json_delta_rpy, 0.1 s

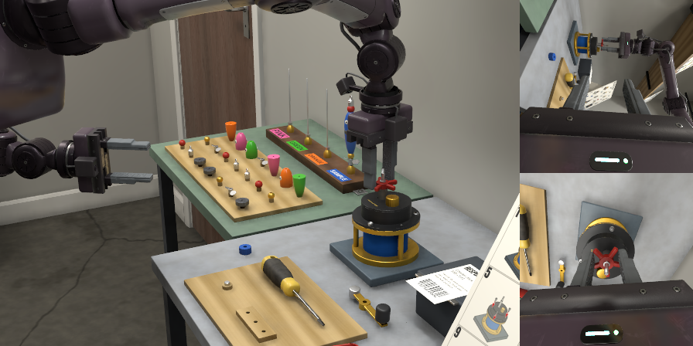R 503 -440 148, -1 0 -100, 99 -14 -1, 35. L 297 -79 160, 51 -86 0, 0 0 100, 50. Base. Camera -629 -1207 693, 69 63 -36, 67 -75 -4

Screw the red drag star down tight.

{"right": {"rotation": {"roll": 0.0, "pitch": 0.0, "yaw": 0.2}, "grip": 0.00}}
